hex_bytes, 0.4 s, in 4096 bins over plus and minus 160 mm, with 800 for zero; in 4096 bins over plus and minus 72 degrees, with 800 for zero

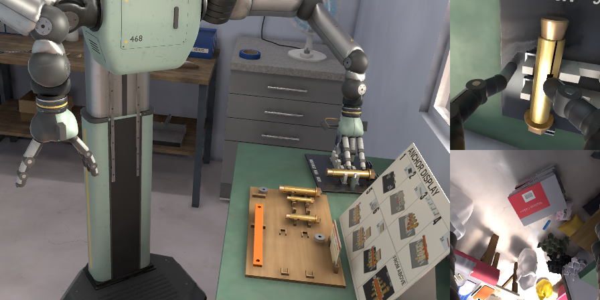R -317 540 936, 0 100 0, 82 0 57, 126, tips 0 -75 145, 23 74 147, 0 74 147, -23 74 147. L 448 699 1413, 4 97 -23, -2 23 97, 33, tips 0 26 144, 23 -99 132, 0 -24 146, -23 -96 135. Camera 788, 4 44 90, 100 -8 0

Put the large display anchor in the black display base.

800800800800800800000800800800800800800800800800800800800B895C28267FF828845BC18008008008007F87F48008008008007DC7E0
